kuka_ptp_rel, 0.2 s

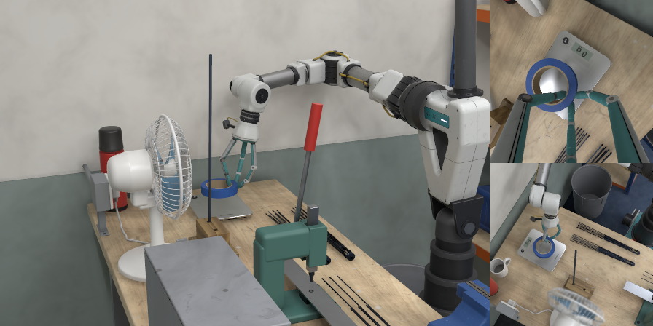R joints -45 98 47 104 -91 73 14, 510 -435 87, 23 0 -97, -97 -11 -23, 15, tips 0 -16 199, 11 7 199, -12 6 199. Torso joints 286. Base. Camera 1037 1530 816, -26 -91 -31, -96 28 -1

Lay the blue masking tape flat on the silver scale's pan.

PTP_REL {A1 -0.19, A2 -0.06, A3 -0.44, A4 0.12, A5 -0.25, A6 -0.59, A7 0.11}
GRIP(0.2)
